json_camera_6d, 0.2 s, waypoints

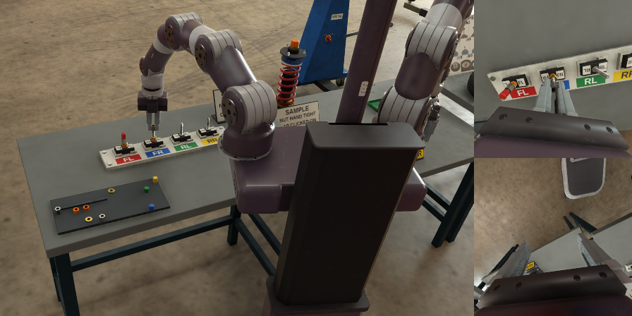R 531 -66 1468, -9 79 60, -99 0 -15, 94. L -283 -109 1618, -9 79 61, 99 1 13, 14. Base. Camera 1013, 9 -79 -60
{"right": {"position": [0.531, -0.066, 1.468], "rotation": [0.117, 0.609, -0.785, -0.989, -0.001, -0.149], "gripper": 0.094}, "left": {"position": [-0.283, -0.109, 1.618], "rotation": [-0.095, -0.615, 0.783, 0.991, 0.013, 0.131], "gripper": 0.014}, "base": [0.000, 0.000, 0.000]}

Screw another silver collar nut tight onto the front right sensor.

{"right": {"position": [0.531, -0.067, 1.468], "rotation": [0.117, 0.609, -0.784, -0.989, -0.002, -0.149], "gripper": 0.094}, "left": {"position": [-0.284, -0.105, 1.621], "rotation": [-0.147, -0.614, 0.775, 0.985, -0.019, 0.172], "gripper": 0.008}, "base": [0.000, -0.001, 0.000]}
